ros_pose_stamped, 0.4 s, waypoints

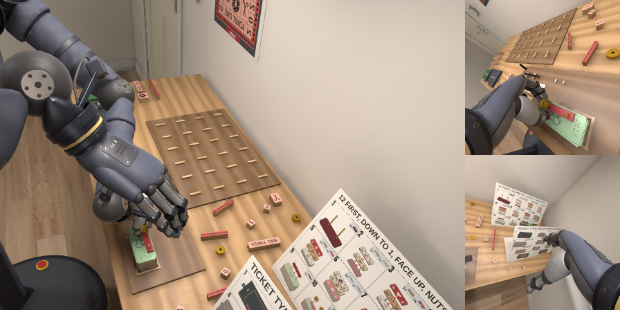R 572 -214 466, 0 0 -100, 100 0 0, 96, tips 15 -12 123, 21 106 124, 4 106 125, -13 107 122, -28 104 102. L 453 43 74, 0 0 -100, -9 -100 0, 22, tips 15 -27 124, 24 -65 125, 6 -64 125, -10 -41 66, -22 -39 59. Base. Camera 730 -554 882, -8 77 -64, 98 18 10
right_pose: {position: {x: 0.5720, y: -0.2142, z: 0.4662}, orientation: {x: -0.707, y: -0.707, z: 0.000, w: 0.000}}
right_gripper: {position: 0.0960}
right_thumb: {thumb_x: 0.0150, thumb_y: -0.0120, thumb_z: 0.1231}
right_index: {index_x: 0.0211, index_y: 0.1057, index_z: 0.1242}
right_middle: {middle_x: 0.0040, middle_y: 0.1063, middle_z: 0.1253}
right_ring: {ring_x: -0.0125, ring_y: 0.1067, ring_z: 0.1216}
right_little: {little_x: -0.0281, little_y: 0.1044, little_z: 0.1022}
left_pose: {position: {x: 0.4532, y: 0.0434, z: 0.0745}, orientation: {x: -0.999, y: 0.045, z: 0.000, w: 0.001}}
left_gripper: {position: 0.0222}
left_thumb: {thumb_x: 0.0151, thumb_y: -0.0269, thumb_z: 0.1242}
left_index: {index_x: 0.0237, index_y: -0.0646, index_z: 0.1249}
left_middle: {middle_x: 0.0064, middle_y: -0.0637, middle_z: 0.1250}
left_ring: {ring_x: -0.0101, ring_y: -0.0406, ring_z: 0.0658}
left_little: {little_x: -0.0216, little_y: -0.0391, little_z: 0.0592}
base: {forward: 0.0000, left: 0.0000, turn_left: 0.000}

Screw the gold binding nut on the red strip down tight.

right_pose: {position: {x: 0.5720, y: -0.2141, z: 0.4661}, orientation: {x: -0.707, y: -0.707, z: 0.000, w: 0.000}}
right_thumb: {thumb_x: 0.0149, thumb_y: -0.0120, thumb_z: 0.1231}
left_pose: {position: {x: 0.4542, y: 0.0440, z: 0.0748}, orientation: {x: -0.999, y: 0.044, z: -0.003, w: 0.002}}
left_gripper: {position: 0.0012}
left_thumb: {thumb_x: 0.0181, thumb_y: -0.0589, thumb_z: 0.1124}
left_index: {index_x: 0.0215, index_y: -0.0509, index_z: 0.1207}
left_middle: {middle_x: 0.0053, middle_y: -0.0492, middle_z: 0.1185}
left_ring: {ring_x: -0.0101, ring_y: -0.0406, ring_z: 0.0618}
left_little: {little_x: -0.0204, little_y: -0.0400, little_z: 0.0558}
base: {forward: 0.0000, left: 0.0001, turn_left: 0.001}
